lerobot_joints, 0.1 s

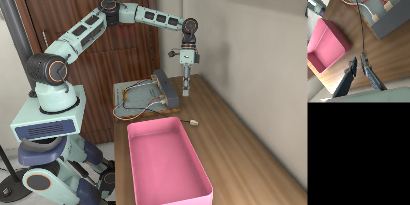R joints -50 65 -65 78 36 78 12, 557 60 148, -16 -35 -92, 38 84 -38, 15. Torso joints 357. Base. Camera 293 -805 621, 11 86 -50, 98 -17 -7
{"j1.pos": -49.7, "j2.pos": 65.2, "j3.pos": -65.2, "j4.pos": 77.7, "j5.pos": 36.4, "j6.pos": 77.5, "j7.pos": 12.2, "grip.pos": 11, "t1.pos": 356.5, "forward.pos": 0.0, "left.pos": 0.0, "turn_left.pos": 0.0}

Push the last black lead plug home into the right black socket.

{"j1.pos": -38.6, "j2.pos": 73.7, "j3.pos": -64.8, "j4.pos": 62.9, "j5.pos": 40.1, "j6.pos": 85.4, "j7.pos": 23.8, "grip.pos": 11, "t1.pos": 355.2, "forward.pos": 0.0, "left.pos": 0.0, "turn_left.pos": 0.0}
